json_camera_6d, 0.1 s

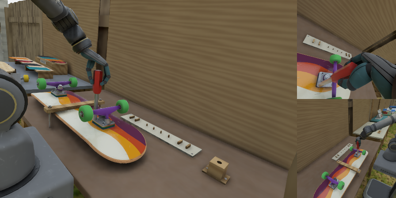R -185 -63 630, -14 95 28, 96 6 26, 21, tips 11 22 104, 19 57 106, 4 55 105. Base. Camera 377, 14 -95 -28
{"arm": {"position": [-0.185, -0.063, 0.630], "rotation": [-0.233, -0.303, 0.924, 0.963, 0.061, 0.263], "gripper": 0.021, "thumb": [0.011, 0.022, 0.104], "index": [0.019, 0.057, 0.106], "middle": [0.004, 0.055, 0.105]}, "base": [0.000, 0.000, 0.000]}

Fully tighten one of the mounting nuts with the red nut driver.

{"arm": {"position": [-0.186, -0.060, 0.631], "rotation": [-0.237, -0.308, 0.922, 0.961, 0.065, 0.269], "gripper": 0.023, "thumb": [0.011, 0.021, 0.104], "index": [0.018, 0.059, 0.105], "middle": [0.004, 0.056, 0.105]}, "base": [0.000, 0.000, 0.000]}
